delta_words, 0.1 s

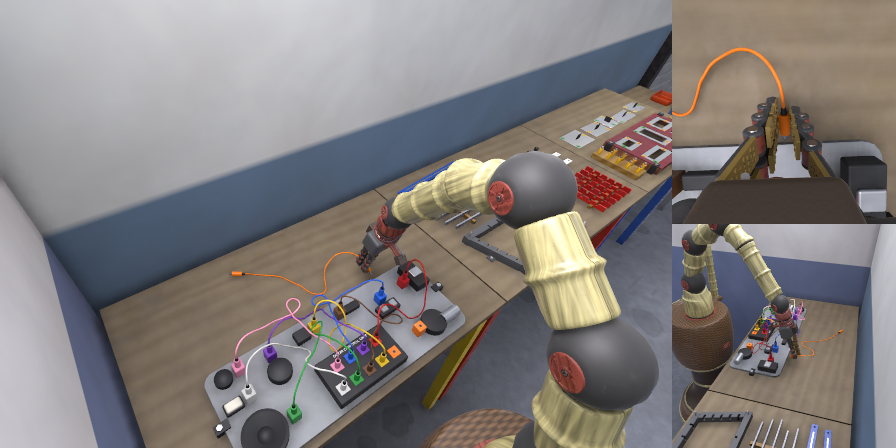R 144 885 744, -17 96 23, 81 0 59, 13. Base. Camera 1755, 4 70 71, 100 -6 0

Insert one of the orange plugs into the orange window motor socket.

R down 3 near 1 close 2
